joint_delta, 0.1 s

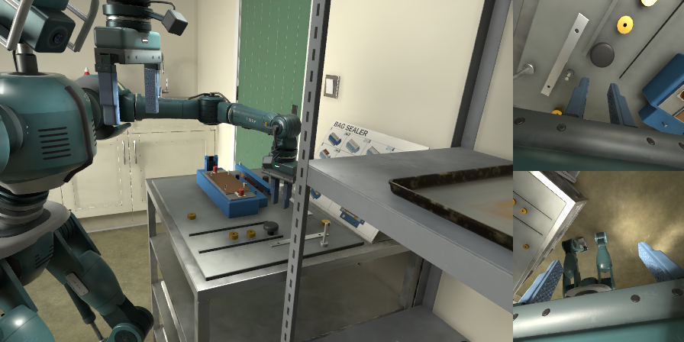R joints 152 35 -120 97 -42 97 -129, 379 -173 383, 0 0 -100, 0 -100 0, 110. L joints 89 30 -89 66 -91 90 -86, 582 206 100, 0 1 -100, -84 54 0, 29. Torso joints 357. Base. Camera 682 -690 481, -18 93 -31, 98 20 5

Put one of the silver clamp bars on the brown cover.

L489429496394494485373500 B500500500
